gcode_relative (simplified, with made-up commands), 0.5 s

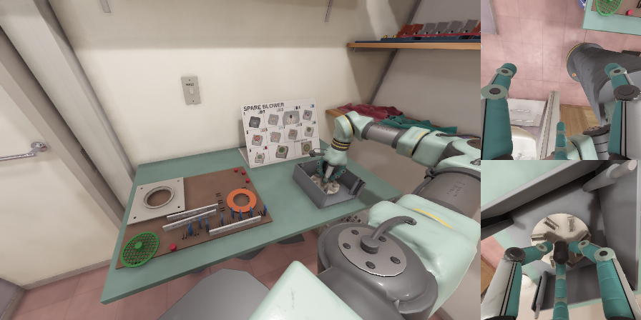R 222 -677 66, 0 0 -100, 23 -97 0, 30, tips 0 -23 147, 20 11 147, -20 11 147. L 319 265 347, 0 0 -100, 22 -98 0, 142, tips 0 82 147, 71 -41 147, -71 -41 147. Base. Head -42 36. Camera 88 -60 528, 60 -54 -59, -67 -74 0

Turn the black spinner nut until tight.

T1 G91 G1 X0.0 Y0.0 Z0.0 A0.0 B0.0 C0.0 S6.0
T1 M100 (thumb) 0.0 11.5 -3.0
T1 M100 (index) -12.0 -6.4 -4.3
T1 M100 (middle) 12.9 -7.5 -4.7
